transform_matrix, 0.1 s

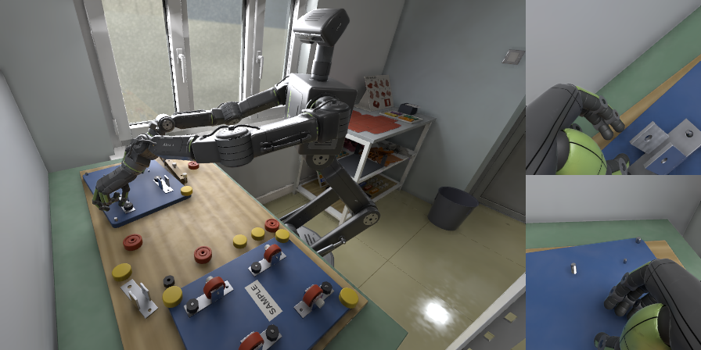R 709 8 49, 2 49 -87, 100 -1 2, 27, tips 15 26 125, 21 67 125, 4 68 125, -13 67 120, -28 70 109. L 708 230 55, 10 4 -99, -90 -43 -11, 23, tips 14 -30 123, 24 -69 125, 6 -68 125, -10 -40 66, -22 -39 60. Base. Camera 364 882 565, -16 -84 -52, -99 14 8
right matrix: -0.001 1.000 0.025 0.709 0.870 -0.011 0.492 0.008 0.492 0.022 -0.870 0.049; gripper: 0.027; thumb: 0.015 0.026 0.125; index: 0.021 0.067 0.125; middle: 0.004 0.068 0.125; ring: -0.013 0.067 0.120; little: -0.028 0.070 0.109
left matrix: 0.433 -0.896 0.097 0.708 -0.902 -0.430 0.043 0.230 0.003 -0.106 -0.994 0.055; gripper: 0.023; thumb: 0.014 -0.030 0.123; index: 0.024 -0.069 0.125; middle: 0.006 -0.068 0.125; ring: -0.010 -0.040 0.066; little: -0.022 -0.039 0.060
base: 0.000 0.000 0.000

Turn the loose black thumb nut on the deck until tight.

right matrix: 0.008 1.000 -0.002 0.705 0.865 -0.006 0.501 0.007 0.501 -0.006 -0.865 0.033; gripper: 0.026; middle: 0.004 0.067 0.125; ring: -0.017 0.092 0.124
left matrix: 0.434 -0.896 0.095 0.692 -0.901 -0.431 0.044 0.219 0.002 -0.105 -0.994 0.051; gripper: 0.028; thumb: 0.017 -0.026 0.124; index: 0.024 -0.068 0.125; little: -0.021 -0.039 0.060
